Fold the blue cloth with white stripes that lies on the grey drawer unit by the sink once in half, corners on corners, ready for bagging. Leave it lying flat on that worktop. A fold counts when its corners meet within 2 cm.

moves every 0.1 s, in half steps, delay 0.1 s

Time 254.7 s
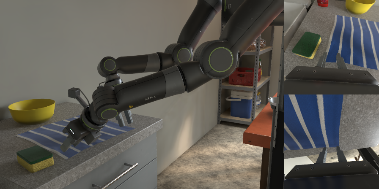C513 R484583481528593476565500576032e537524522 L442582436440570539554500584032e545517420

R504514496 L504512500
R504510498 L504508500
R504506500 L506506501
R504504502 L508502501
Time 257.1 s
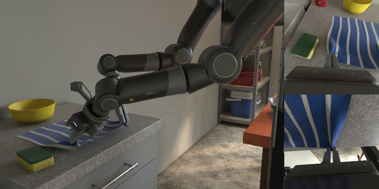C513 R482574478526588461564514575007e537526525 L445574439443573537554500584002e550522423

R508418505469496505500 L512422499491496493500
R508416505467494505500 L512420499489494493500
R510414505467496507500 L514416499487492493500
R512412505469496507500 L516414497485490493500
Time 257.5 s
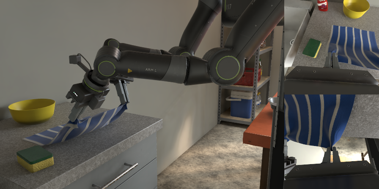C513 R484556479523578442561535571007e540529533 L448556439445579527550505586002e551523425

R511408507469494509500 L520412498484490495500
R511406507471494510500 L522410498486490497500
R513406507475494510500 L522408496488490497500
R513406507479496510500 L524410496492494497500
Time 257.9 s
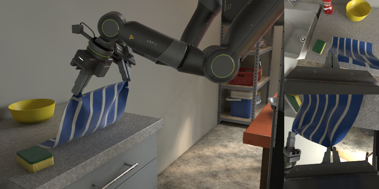C513 R486536481521566427554554564007e539529541 L452536438446583515543512589002e549521430

R511414507483498509500 L522420496496498498500
R509426507487500507500 L520430498
R505438506492500505500 L516440499
R503448508496500504500 L510450501
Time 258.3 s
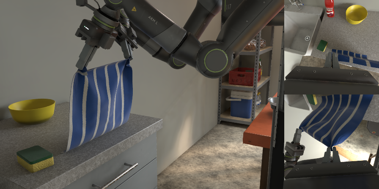C513 R487519483517559421550563559007e536527547 L456520437447584513542513590002e545518429

R497458510 L504462504
R491472511 L497472508
R483490513504498496500 L485492513
R474510518507498493500 L476510518
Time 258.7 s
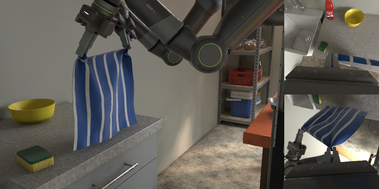C513 R485513486518560422551562560007e531523550 L455515439447584513543513589002e541514430

R468526519509500493500 L470526522
R466538523509502493500 L466540521
R464550525509500493500 L462552525
R460560527511500493500 L460562527
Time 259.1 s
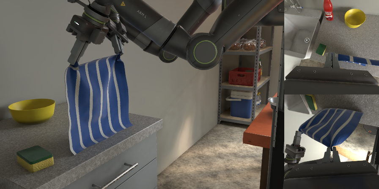C513 R477521491522563426554555563007e527520552 L446524445448584513543513589002e540513434

R460566527511500493500 L460568527
R460568527509500493500 L462570525
R460570525510500495500 L464570525
R464568523510500495500 L466570523
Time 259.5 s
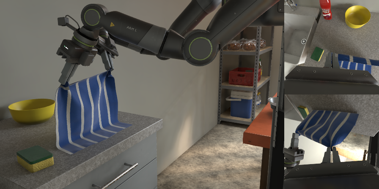C513 R467537497526567431557547567007e523517551 L437540451447584513543513589002e538510437

R468560519508502495500 L470564520
R474554518506502497500 L475554516
R481542514506500497500 L481542512
R487528509 L489530509
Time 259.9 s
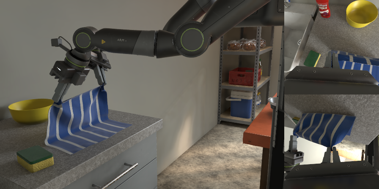C513 R460550501529569434559541569007e517511549 L430553455447584513543513589002e533504438

R496512504 L498514504
R502502500502500500500
hold
hold
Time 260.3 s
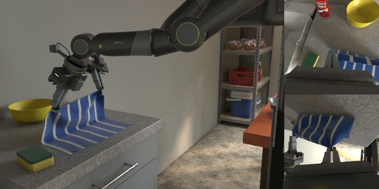C513 R459552502529570435559540570007e516510549 L429555456447584513543513589002e531502438

hold
hold
L504498496
R504496496
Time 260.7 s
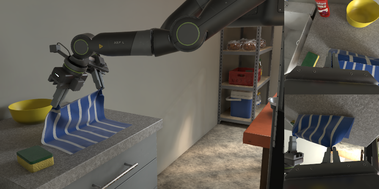C513 R459552502529570435559540570007e516510549 L429555456447584513543513589002e531502438

R504496494
L506496497
hold
hold
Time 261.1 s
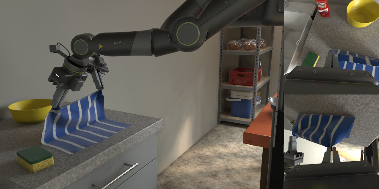C513 R459552501529570435559540570007e516510548 L429555455447584513543513589002e531502438

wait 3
R499506512508500495500 L491506515507500509500
R496514520515500489500 L482514529513502517500
R505516506513500489500 L497514514511502513500
R521520488511500493500 L517514493
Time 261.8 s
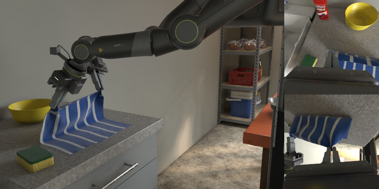C513 R458554504533573440561532572007e513506547 L426557459441579518543511590002e531502439

R538526475513500493500 L532520479504500498500
R549532468517498491500 L542528474506500497500
R553542462521498490500 L547536470506502497500
R556550461523498488500 L545542468506502497500
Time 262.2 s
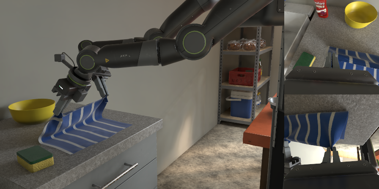C513 R466561498538576448562520576007e518512540 L432563455442579521543507590002e538511435

R554554460525496488500 L543546470506502495500
R551554464525494490500 L540548473506502495500
R540546473523494492500 L534544479504502496500
R528540482519496494500 L525536486502500496500
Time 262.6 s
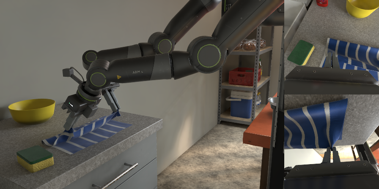C513 R477574490547581464561500579007e520513530 L441574448446580526545501589002e544517431

R519530490514496497500 L517526491
R515522493512496499500 L510520495500502498500
R510514497508498499500 L508514497
R508508499506500499500 L506508499
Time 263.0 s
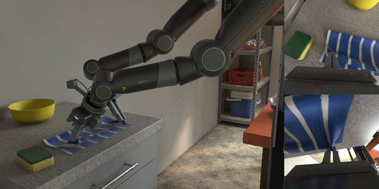C513 R480581488550583475558490581007e517508524 L444581447447581527546500589002e544517430

L506502499
hold
hold
R508496503
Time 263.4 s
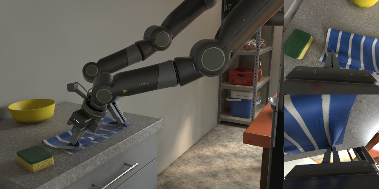C513 R480582487550583476558488580007e516507523 L444582446448581527546500589002e544517430

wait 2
L504496502
hold
L504496502
hold
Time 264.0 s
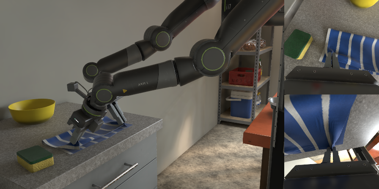C513 R480582487550583476558488580007e516507523 L444581447448581527546500589002e544517430

hold
L504498500
R508500501498498502500 L504504500
R508506501496498504500 L504508500
R510508501494500505500 L506508499
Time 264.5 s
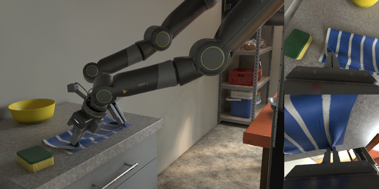C513 R480583487550583475558490581007e517507523 L444583447447581527546500589002e543517430

R508506503493500509500 L506506499
R508506503491498509500 L506504501
R508504501491498509507 L504502500500502500512
R508500503494498505500 L504502498
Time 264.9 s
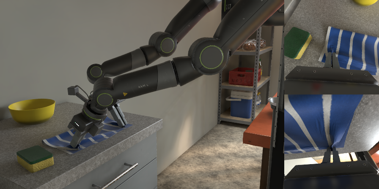C513 R480585487544585470558499582007e523514526 L444585447448581528546500589002e543516430

R508498503498500502517 L504498496500500500522
R508500505 L502498496
R509500507500500500520 L501500494500500500532
R509500511 L499498492
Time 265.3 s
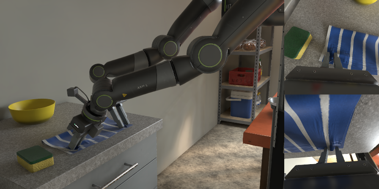C513 R481585488543585469558500582034e524516527 L443585446448581528546500589027e541515429

R511500511 L501500490
R511500511 L501500488
R511502511 L501500488
hold
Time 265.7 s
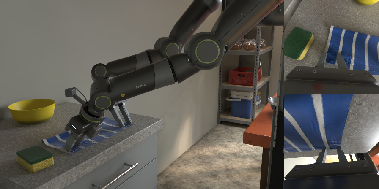C513 R483585490543585469557501582034e526519529 L442585444448581528547500588033e539512428

hold
L504500496
hold
hold
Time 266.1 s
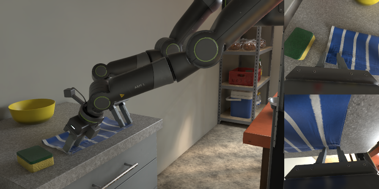C513 R483585490543585469557501582034e527519529 L442585443448581528547500588033e539512428

R504490502 L506490499
R504478504500500500500 L504476496
R502456502498500504500 L503454494
R500438502494500505500 L499436490
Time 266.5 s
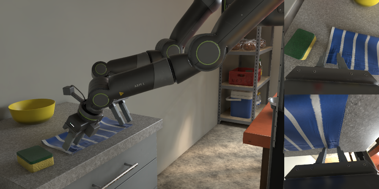C513 R482580491542585469558501582035e529521530 L442580442448581528546500589034e542515427

R494424505487500509500 L492424481
R485420507483500511500 L484418473
R483428507481498512500 L481428468
R483442507481500512500 L478442470
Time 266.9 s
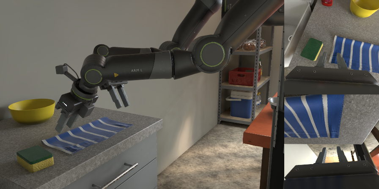C513 R479564492535584459556516581035e531523536 L438564437448581527546500589034e541514423

R488458505483500511500 L484458477
R492472503489500507500 L491472483
R498484500494500503500 L499486492
hold
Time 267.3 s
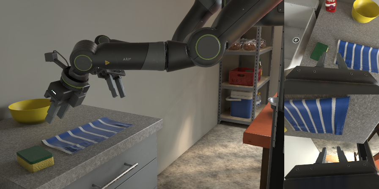C513 R477558493531582452555526579035e531523540 L435558433448581528546500589034e538510420

hold
L504498500
hold
hold
R502498502
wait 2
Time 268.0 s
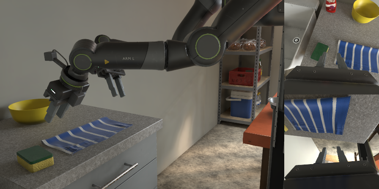C513 R477558493531582451555526579035e530523540 L435558433448581528546500589034e538510420

R502500500
hold
hold
hold
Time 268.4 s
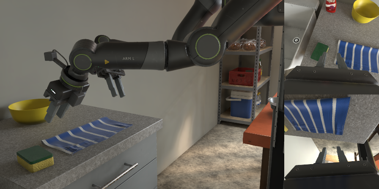C513 R477558493531582451555526579035e530523540 L435558433448581528546500589034e538510420

hold
hold
hold
hold
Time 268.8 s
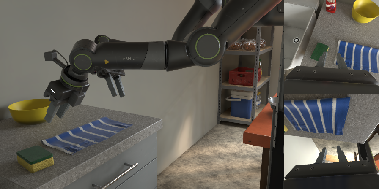C513 R477558493531582451555526579035e530523540 L435558433448581528546500589034e538510420

hold
hold
hold
hold
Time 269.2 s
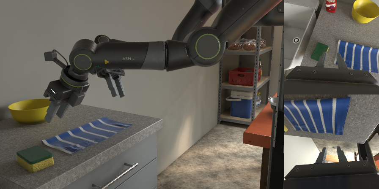C513 R477558493531582451555526579035e530523540 L435558433448581528546500589034e538510420

done
